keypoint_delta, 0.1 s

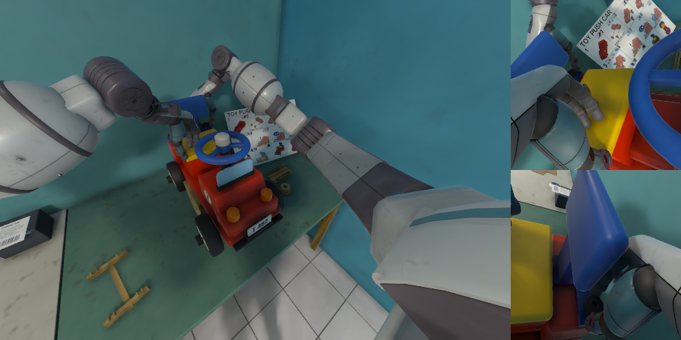R -220 334 691, 1 100 -7, -99 0 -13, 11, tips 17 35 154, 27 79 155, 9 55 88. L -219 316 465, 1 100 2, -14 2 -99, 43, tips 21 -26 153, 34 -89 155, 8 -90 154. Base. Head -36 41. Camera 1415, 0 66 75, 100 0 0

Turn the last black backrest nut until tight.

R500501501489500499512500502t506506497i498495498m500500500 L499511503499498489500502498t500500500i500500500m501499501 B500500500
